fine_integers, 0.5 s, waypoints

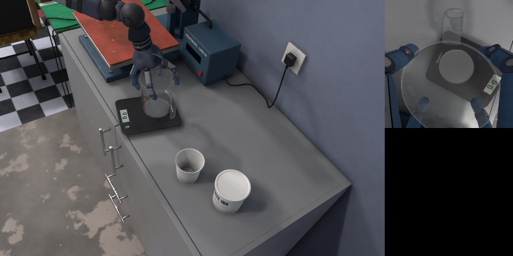R 158 137 155, 25 21 -94, -54 -78 -32, 118, tips 0 -68 147, 63 1 147, 0 66 146, -62 0 147. Base. Camera 884 -286 955, -49 41 -77, 54 84 10
15772,13663,15453,-27105,8775,-2570,11799,0,-6764,14701,6318,76,14663,1,6635,14640,-6176,47,14672,0,0,0

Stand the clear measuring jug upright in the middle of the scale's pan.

15777,13667,13567,-27109,8764,-2574,10287,0,-4477,14717,2414,13,14070,-29,2501,14139,-2277,336,14072,-16,-10,0
